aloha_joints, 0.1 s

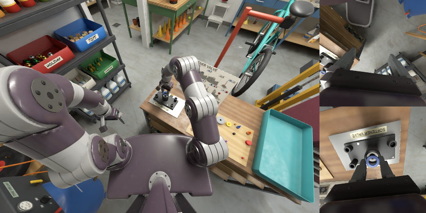R joints -15 56 8 77 0 39 49, 530 -65 136, -1 0 -100, 56 83 0, 39. L joints 19 -13 24 142 0 28 -19, 236 248 280, 0 0 -100, 0 100 0, 94. Torso joints 850. Base. Camera 8 -1 858, 48 -2 -88, -3 -100 0
[0.327, -0.230, 0.412, 2.475, 0.001, 0.483, -0.329, 1.00, -0.256, 0.984, 0.131, 1.351, 0.004, 0.682, 0.850, 0.42, 0.850, 0.000, 0.000, 0.000]

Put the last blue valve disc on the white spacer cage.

[0.328, -0.229, 0.413, 2.474, 0.002, 0.484, -0.330, 1.00, -0.258, 1.000, 0.135, 1.341, 0.005, 0.668, 0.850, 0.37, 0.850, 0.000, 0.000, 0.000]
